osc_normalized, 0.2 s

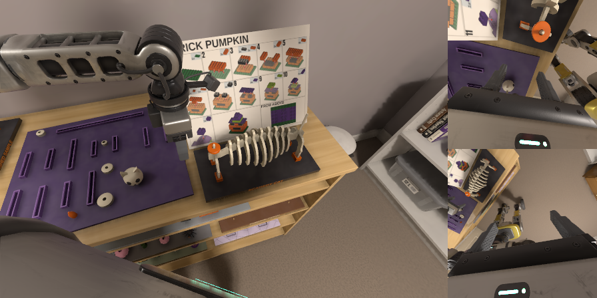R 316 -250 553, 0 0 -100, 0 -100 0, 110. L 356 199 150, -2 3 -100, -82 -57 0, 63. Base. Head 17 53. Camera 111 21 507, 58 17 -80, 29 -96 0

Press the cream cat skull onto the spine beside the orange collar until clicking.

[0.000, 0.000, 0.000, 0.000, 0.000, 0.000, -1.00, -0.124, 0.267, -0.032, 0.048, 0.036, 0.026, -0.14, 0.000, 0.000, 0.000, 0.000, 0.000]
